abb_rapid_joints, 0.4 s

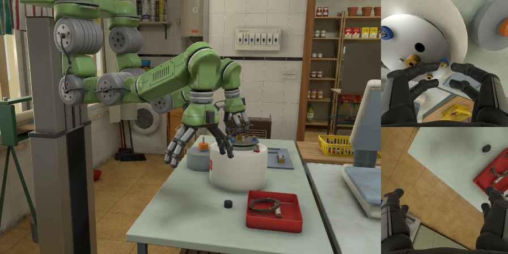R joints 23 -2 85 30 62 -150 -2, 506 -376 228, 0 1 -100, 76 66 0, 126, tips 19 -85 140, 18 85 140, -18 85 140, -18 -85 140. L joints -12 12 37 74 107 153 66, 575 125 188, 16 10 -98, -53 85 0, 20, tips 18 18 131, 18 -18 130, -18 -18 131, -18 17 130. Torso joints 760. Base. Camera 646 -1236 503, -19 96 -21, 98 19 1
T_ROB_R: MoveAbsJ [22.9,-1.8,84.8,30.5,62.3,-150.2,-1.7], vmax, fine, tool0;
T_ROB_R: g_MoveTo 126.1;
T_ROB_R: Set_thumb [18.6,-85.2,139.8];
T_ROB_R: Set_index [18.4,84.8,139.8];
T_ROB_R: Set_middle [-18.4,85.1,139.8];
T_ROB_R: Set_ring [-18.4,-85.2,139.7];
T_ROB_L: MoveAbsJ [-12.1,11.9,37.4,73.7,107.4,152.8,65.9], vmax, fine, tool0;
T_ROB_L: g_MoveTo 20.3;
T_ROB_L: Set_thumb [18.0,18.0,130.9];
T_ROB_L: Set_index [18.4,-18.3,130.3];
T_ROB_L: Set_middle [-18.4,-18.2,130.9];
T_ROB_L: Set_ring [-18.4,17.4,130.1];
Set_torso [760.1];
Set_base [0.0,0.0,0.0];

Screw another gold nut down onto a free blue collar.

T_ROB_R: Set_thumb [18.6,-84.7,139.8];
T_ROB_R: Set_index [18.4,85.0,139.9];
T_ROB_R: Set_middle [-18.4,84.9,139.8];
T_ROB_R: Set_ring [-18.4,-84.8,140.2];
T_ROB_L: MoveAbsJ [-12.6,13.2,36.9,72.3,103.0,156.1,73.6], vmax, fine, tool0;
T_ROB_L: g_MoveTo 20.6;
T_ROB_L: Set_thumb [18.0,17.9,130.9];
T_ROB_L: Set_index [18.4,-19.0,130.3];
T_ROB_L: Set_middle [-18.4,-18.4,131.0];
T_ROB_L: Set_ring [-18.4,17.2,130.0];
Set_base [0.2,-0.1,0.0];
